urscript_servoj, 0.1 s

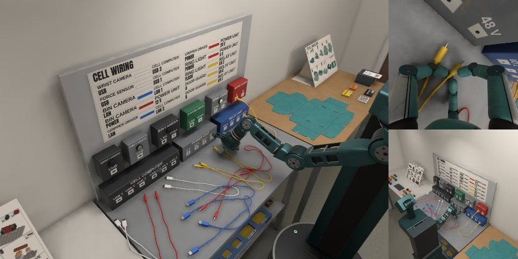R joints 84 45 67 23 -85 85, 142 -636 10, -25 -50 -83, -96 1 28, 21, tips 0 -20 136, 16 9 136, -16 9 137. Torso joints 534. Base. Camera 1056 7 976, -58 -55 -61, -69 72 1
servoj([1.4741, 0.7914, 1.1701, 0.4023, -1.4844, 1.4832])
rq_move(219)
set_thumb([0.000, -0.020, 0.136])
set_index([0.016, 0.009, 0.136])
set_middle([-0.016, 0.009, 0.137])
set_torso([0.534])
set_base([0.000, 0.000, 0.0000])

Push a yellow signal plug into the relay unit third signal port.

servoj([1.4716, 0.7956, 1.1918, 0.3997, -1.5078, 1.4952])
rq_move(217)
set_thumb([0.000, -0.022, 0.137])
set_middle([-0.016, 0.009, 0.136])
